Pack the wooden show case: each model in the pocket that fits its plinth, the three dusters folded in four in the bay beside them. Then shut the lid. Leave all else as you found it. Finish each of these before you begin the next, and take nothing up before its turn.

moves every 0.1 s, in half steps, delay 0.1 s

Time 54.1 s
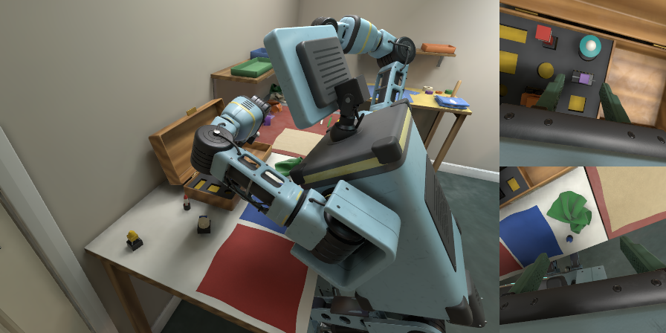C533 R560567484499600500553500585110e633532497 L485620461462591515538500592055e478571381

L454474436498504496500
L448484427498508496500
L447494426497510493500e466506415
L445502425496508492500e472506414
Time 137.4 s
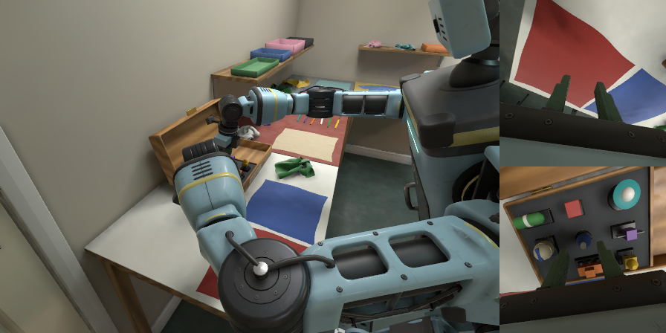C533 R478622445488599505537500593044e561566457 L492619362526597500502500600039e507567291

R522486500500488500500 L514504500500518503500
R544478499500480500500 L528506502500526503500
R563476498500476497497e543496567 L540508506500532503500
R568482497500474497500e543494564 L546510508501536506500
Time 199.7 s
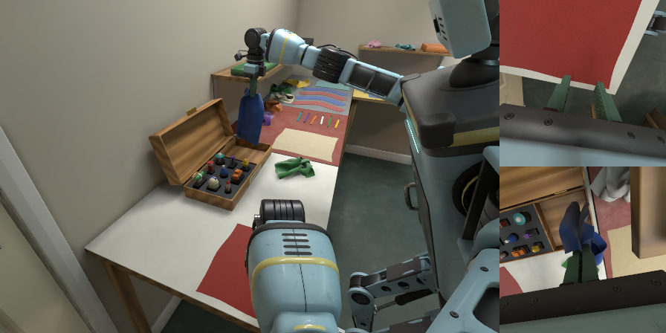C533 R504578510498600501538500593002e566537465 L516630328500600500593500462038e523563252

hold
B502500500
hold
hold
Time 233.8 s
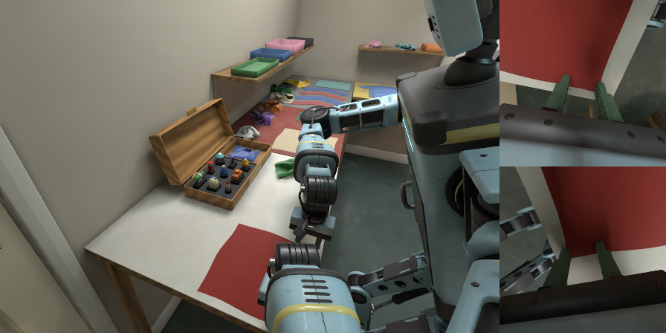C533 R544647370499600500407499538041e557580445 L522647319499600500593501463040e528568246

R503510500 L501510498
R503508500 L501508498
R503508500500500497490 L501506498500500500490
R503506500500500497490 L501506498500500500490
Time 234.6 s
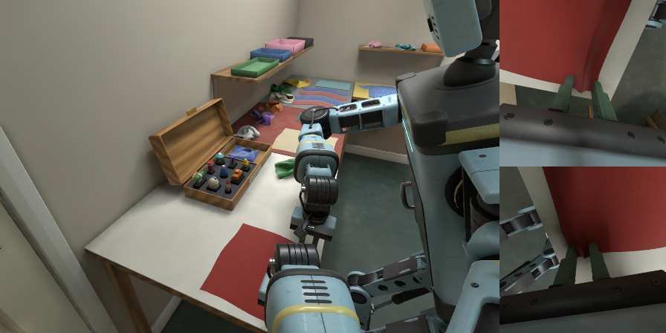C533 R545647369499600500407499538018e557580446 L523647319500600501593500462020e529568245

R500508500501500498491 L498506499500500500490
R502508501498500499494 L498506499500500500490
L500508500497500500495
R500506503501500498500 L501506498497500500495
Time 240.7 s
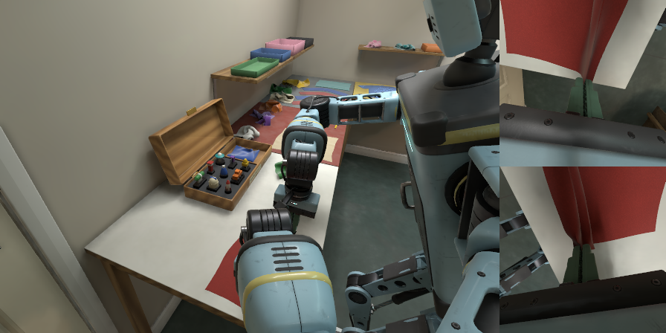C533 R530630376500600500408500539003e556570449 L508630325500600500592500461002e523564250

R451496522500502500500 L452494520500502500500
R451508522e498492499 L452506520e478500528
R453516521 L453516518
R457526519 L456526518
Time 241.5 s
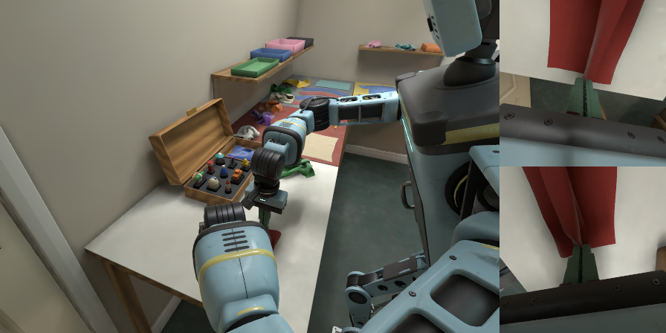C533 R512639384501600500408501540003e556573447 L490639333501600500592499460002e515568262

R479534510 L479534510
R485526507 L484526506
R489520505 L489518505
R495512504 L494510501
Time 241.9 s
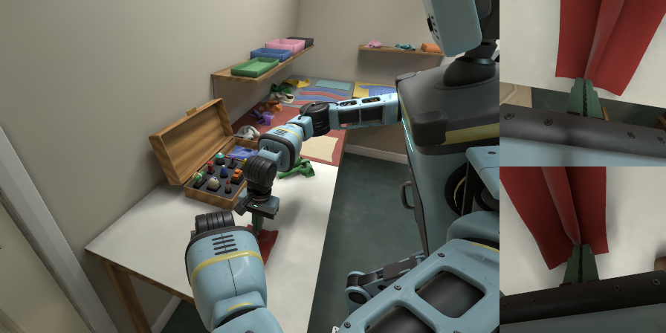C533 R508645385500600499408501540003e556576445 L486645334501600500591499460002e514570265

hold
hold
hold
R500498500503502500527 L500498500500500500528
R498496499501502498540 L500496500500500500540
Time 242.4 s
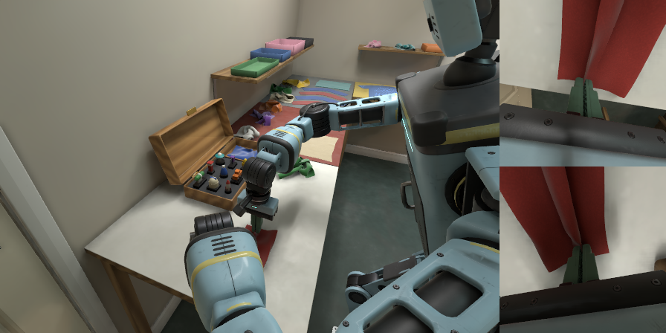C533 R508645385500600500408500540003e556576445 L486645334501600500591500460003e514571265

R496494492500500500540 L503494507500500500540
R494492484500498500540 L507492517500500500540
R489494470500500500540 L513494531500500500540
R486498464500500500540 L515498535500500500536e486500527
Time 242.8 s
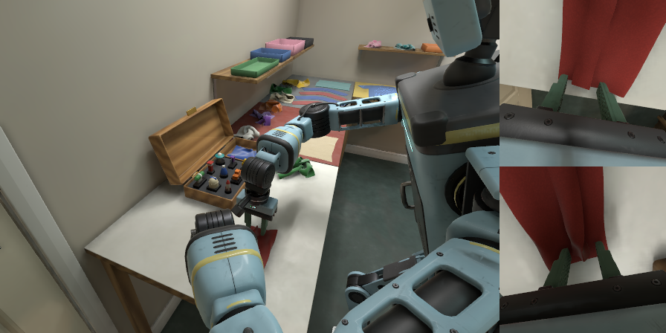C533 R507644383501600500408501540054e555576442 L487644337501600500591500460061e513571267

R491500474500500500529 L510500524
L503500510
hold
hold
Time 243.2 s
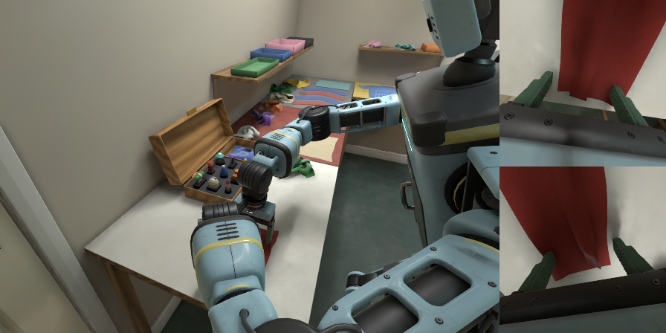C533 R506644379501600500409501541090e554576438 L489644341501600500591500460089e512571270

hold
R479508510499500502485 L493506503499500502485
R460512516499500502470 L488512504499500502470
R468512511499500502500 L489512505
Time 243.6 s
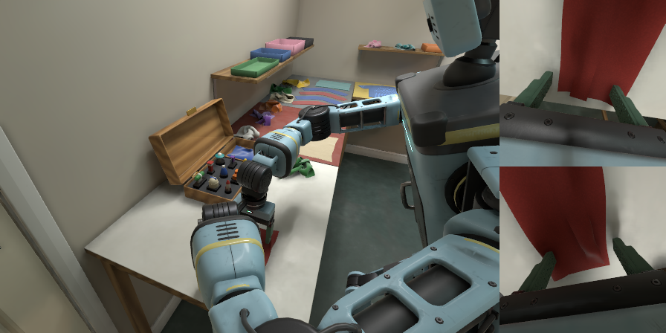C533 R503645380500600500409500541076e554576437 L488645341500600500591500460077e512571271

R485508504499500502481 L492508504500500500480
R492504504 L492504504
R489500505 L489502505
R483500507e495490489 L484500506
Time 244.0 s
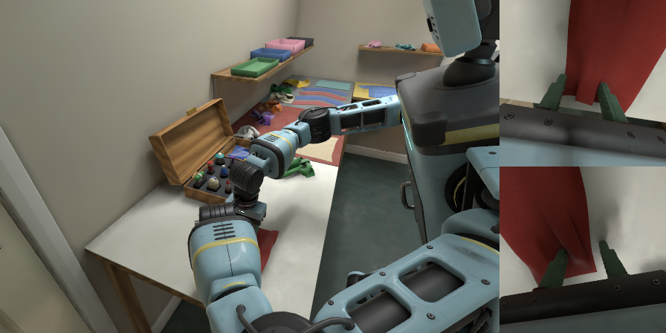C533 R499646382500600499409500541050e554577435 L486646342500600500591500460050e511572272

R477500508 L477500508
R473500510 L473498510
R474502509 L475500512
R473500510 L475498512
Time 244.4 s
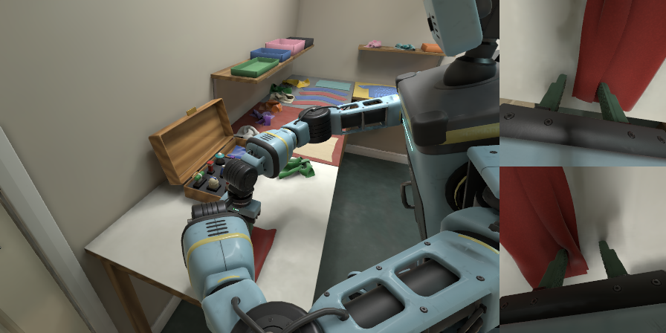C533 R494646384500600499409500541050e553576432 L481646344500600500591500460050e510572276

R474498509 L475498512
R475498512 L473498510
R475498512 L474498509
R476496510502500501500 L476496510
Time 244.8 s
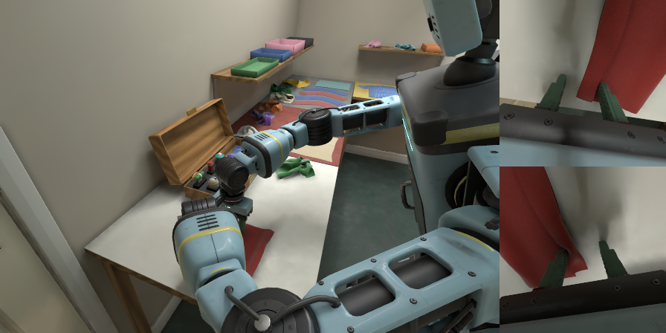C533 R489646386500600499409500541050e552575427 L475646346500600500591500460050e508572280

R477492508 L480492508
R484484506 L487484505
R493478503 L493480503
R499484502 L497484500
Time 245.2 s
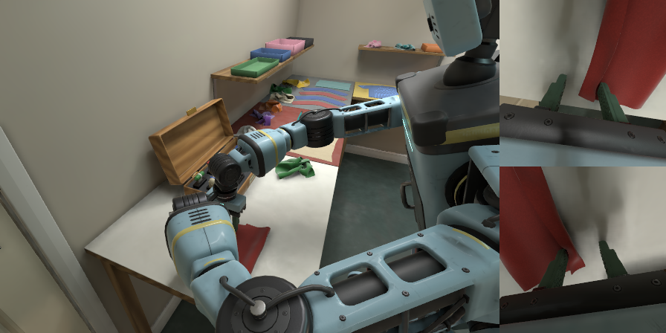C533 R485643387500600500409500541050e552573424 L472643348500600500591500460050e507571282

hold
hold
R498500499
hold
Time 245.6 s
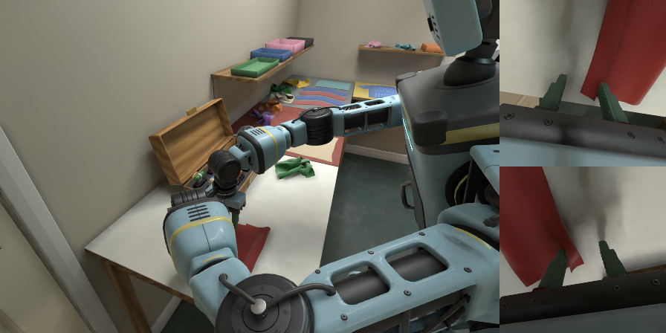C533 R485642387500600500409500541050e552573424 L471642348500600500591500460050e507571281

hold
hold
R503504500 L513508495
R506508499 L524516490
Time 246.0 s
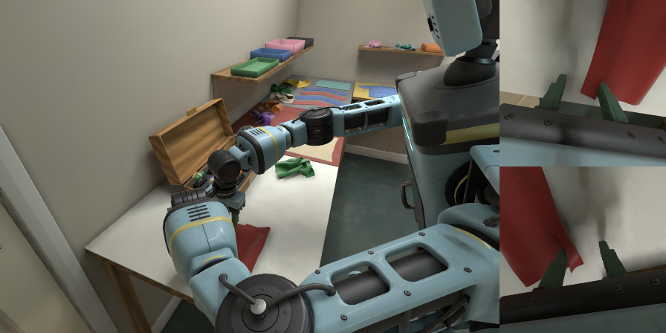C533 R485642387500600500409500541050e552573424 L472642347500600500591500460050e508571281

R504510501500500503500 L519520491
R502508501503500507500 L510518497
R498506503504500508500 L500514500
R493502503504500508500 L494508501
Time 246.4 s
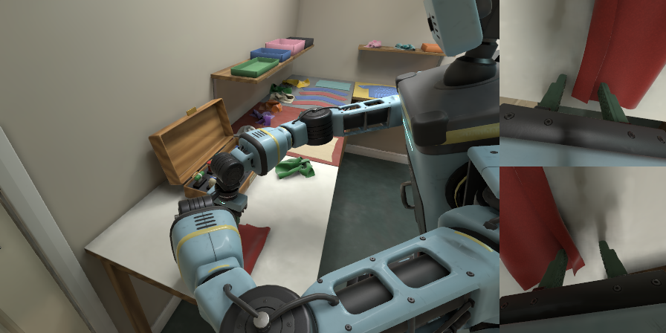C533 R485644388496600502409495541050e552574427 L475646346500600500591500460050e509573279

R489500502503500510500 L489502505e495494507
R488498504503500510500 L485500507
R488498506504500508500 L485496507502502504500
R487496505503500507500 L487492505504502508500
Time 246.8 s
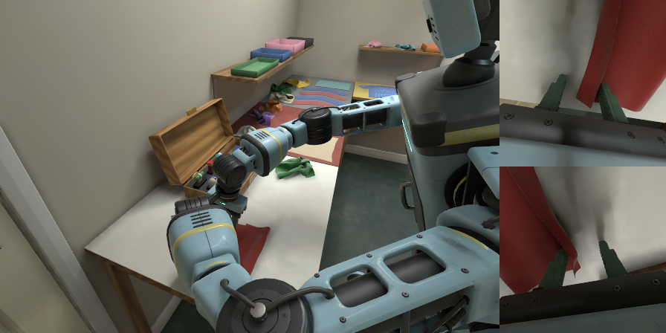C533 R483644388489599504409488540050e552574428 L472646347499600500591501459050e508572281

R487498505503500507500 L488490504504500508500
R487498505503500507500 L487488505504498508500
R488500506 L485486507503500510500
R488500506502500504500 L483486507503500510500
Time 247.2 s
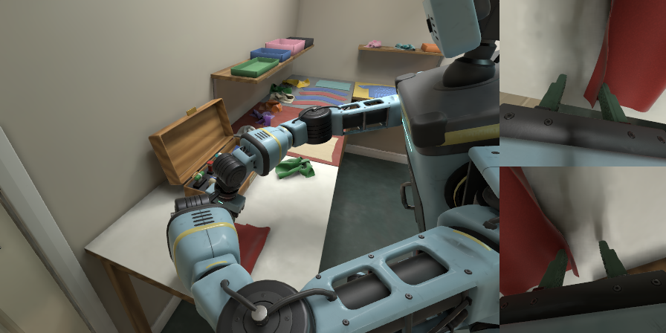C533 R480643390485599506410484540050e552573428 L469644348493600503591508459050e508571280

R487500505 L480490508504500508500
R488500504 L477496508504500508500
R490498503 L476500510
R493496503 L476502510
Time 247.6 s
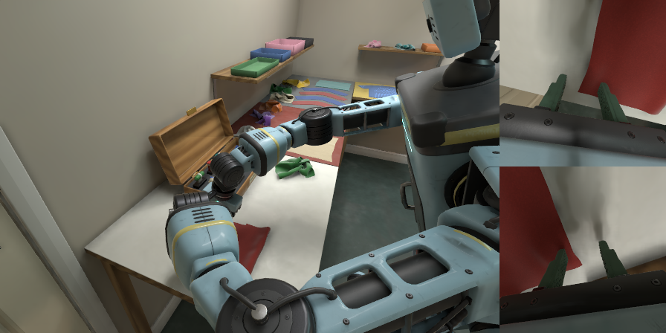C533 R478643390484599507410483540050e552573426 L465642350487599506590514460050e507571281

R495488504 L481496509
R497484500 L485490507
Re500488503
L497498500
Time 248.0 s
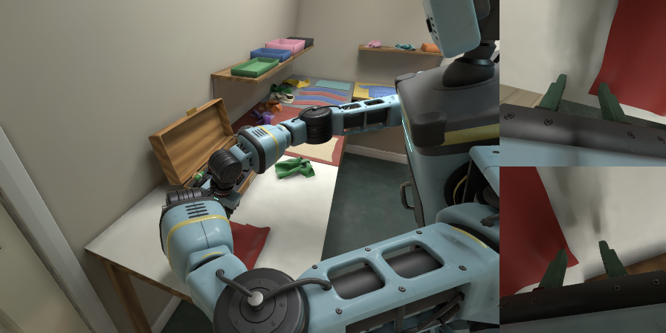C533 R477641391484598507410483540050e551572426 L461641352487599506590514460050e507571284

R500500500
hold
R504500501498500499470 L504500498500500500470
R521498495497500493500 L520496492498500496500
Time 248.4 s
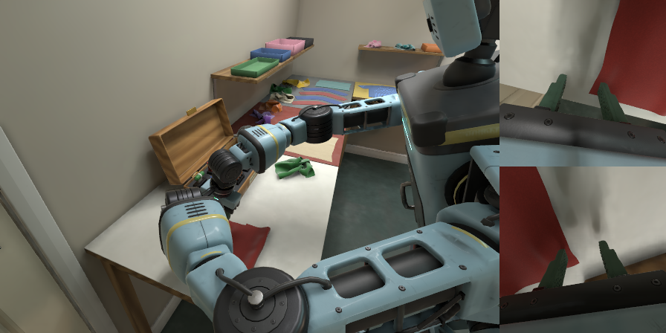C533 R477641391484599506410483540050e551571426 L462641351487599506590514460050e507571283

R541496487495500487460 L540496484496500492460
R558498480493500483464 L556496476495500489464
R567500478493500483500 L564500471493500485500e508492471
R567506478493500485500 L566506473493500485500
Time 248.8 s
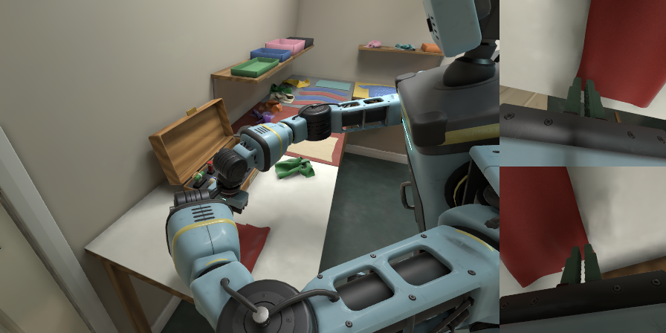C533 R488641387495600502409494540000e552572432 L473641347495600502591505459000e508570278

R560512481495500489500e505508528 L558512477495500489500
R546520486497500493500 L543520481
R529522491 L525522488
R512522496 L512522494
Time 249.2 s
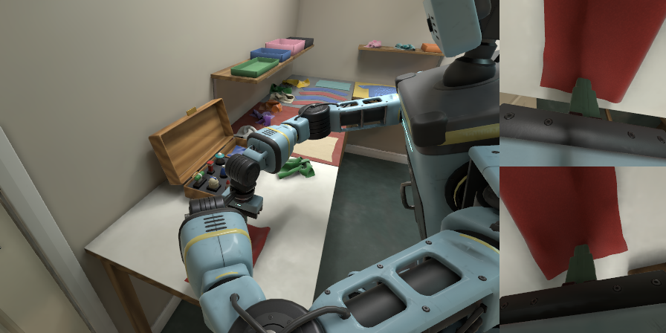C533 R498644384500600500409500541000e553575437 L482644343499600500591501459000e510571273

R504516498 L506518499
R504508498 L503510500
R508504496 L507502497
R516500494 L513500495
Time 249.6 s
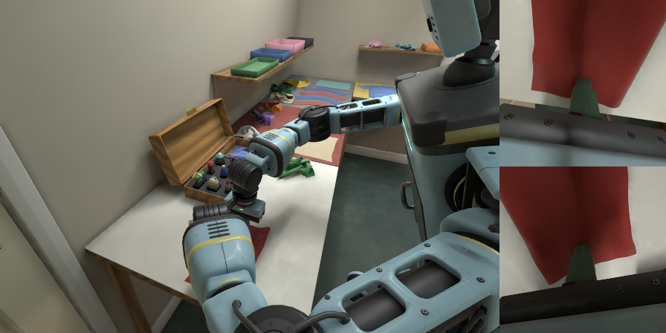C533 R499646383500600500409500541000e554576437 L483647342500600500591500459000e511572273

R523500492 L520500492
R527500490 L524500490
R530500489 L525500488
R531500487 L528500488
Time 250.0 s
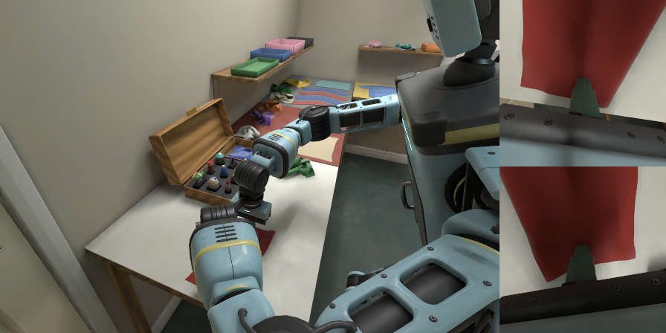C533 R505646381500600500409500541000e555577440 L488646340499600500591501459000e512572270

R531500487 L528500488
R531500487 L527500490
R531500487e500496507 L527500490
R528500488 L524500490
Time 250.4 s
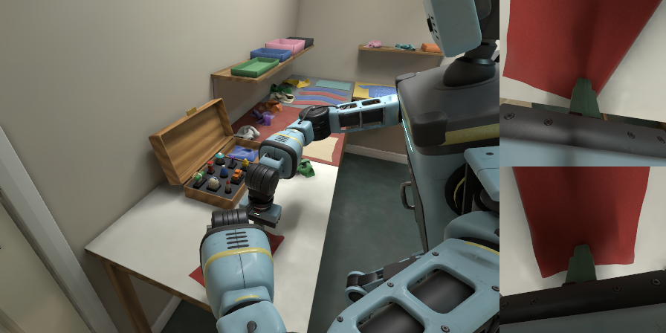C533 R511646379499600500409500541000e555577442 L494646338499600500591501459000e514572266

R523500492 L519502491
R516500494 L513502495
R508500496 L507500497
R504494498 L504492498e498490499
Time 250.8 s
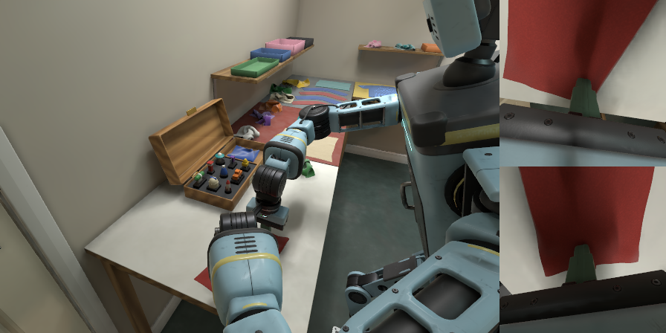C533 R515646377499600500409500541000e555577443 L497647337500600500591500459000e515572264

R501484498 L501484498
R500470500 L500468500
R500464500 L502462501
R500472500 L499472502
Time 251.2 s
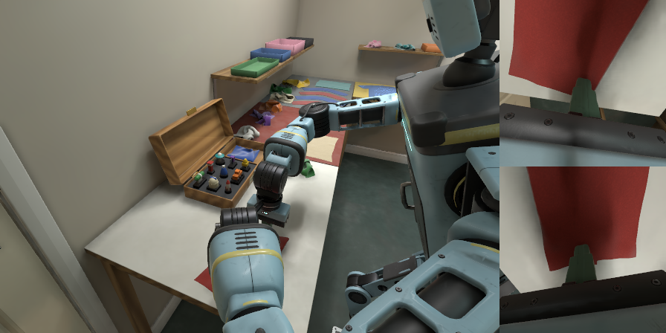C533 R515641377500600499409500541000e555574443 L497641337500600500591500459000e515569263

hold
R499500502
hold
hold
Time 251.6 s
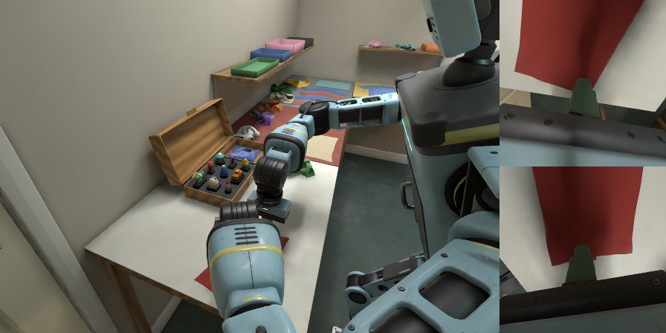C533 R515639377500600500409500541000e555574444 L497640337500600500591500459000e515569263

hold
R495502507500502500510 L489500505500502500500
R489502512500504500517 L475502507500504500500
R482502519500508500500 L459502513500506500500
R478502524501510498514 L448502515500508500500
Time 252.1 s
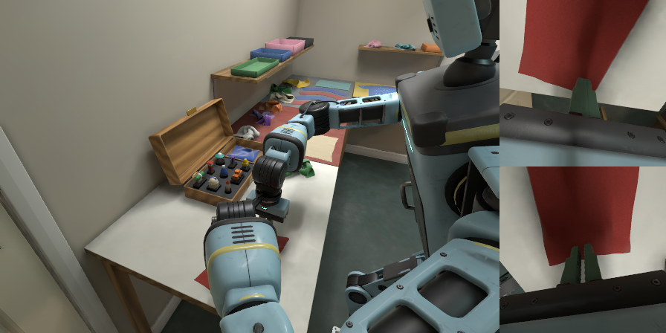C533 R514640379500600500410500543017e555574445 L494640338500600500590500457000e513569266

R476502527501510498500 L444502517500510500500
R476504527500510500511 L444502517500510500500
R477504526500510500500 L443504519500512500500
R478506524500510500500 L444506517500510500500e485496536
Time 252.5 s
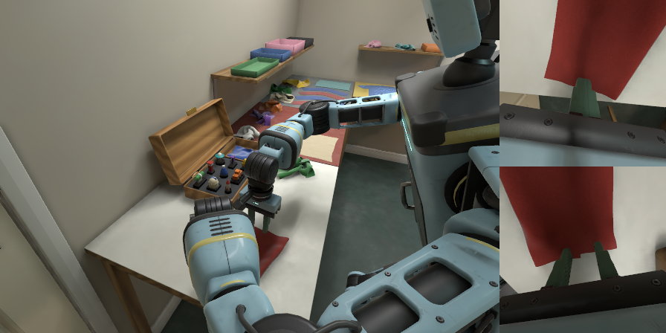C533 R508640385500600500413500549040e555574446 L482640341500600500587500451000e510570273

R480512522 L451510514500506500500
R481516521 L460514511
R487516515 L474516509
R490510510 L481512506
